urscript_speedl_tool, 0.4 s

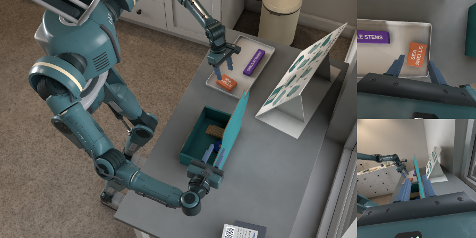R 56 1284 730, 43 4 90, 90 2 -43, 30. L 115 1466 1212, 20 96 -20, -68 -1 -73, 61. Base. Camera 2322, -5 83 56, 100 5 0

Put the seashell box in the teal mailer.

speedl(in_tool([0.000, 0.000, 0.000, 0.00, 0.00, 0.00]), a=5) # right
rq_move(184) # right
speedl(in_tool([-0.004, -0.003, 0.030, 0.00, 0.00, 0.00]), a=5) # left
rq_move(113) # left
set_base([0.000, 0.000, 0.000])
